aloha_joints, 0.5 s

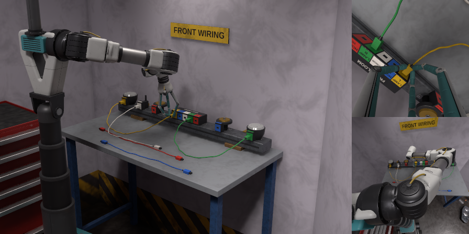R joints 74 46 -97 97 63 -71 -34, 634 -265 100, 20 -9 -98, -3 99 -10, 12, tips 0 -16 198, 9 6 197, -3 9 196. Torso joints 526. Base. Camera -1344 -1517 885, 81 50 -32, 52 -85 0
[1.283, 0.803, -1.688, 1.700, 1.091, -1.243, -0.600, 0.07, 0.000, -0.016, 0.198, 0.009, 0.006, 0.197, -0.003, 0.009, 0.196, 0.526, 0.000, 0.000, 0.000]

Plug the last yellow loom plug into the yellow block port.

[1.288, 0.783, -1.683, 1.664, 1.091, -1.233, -0.623, 0.10, 0.000, 0.008, 0.189, -0.016, -0.009, 0.185, 0.016, -0.009, 0.185, 0.526, 0.000, 0.000, 0.000]
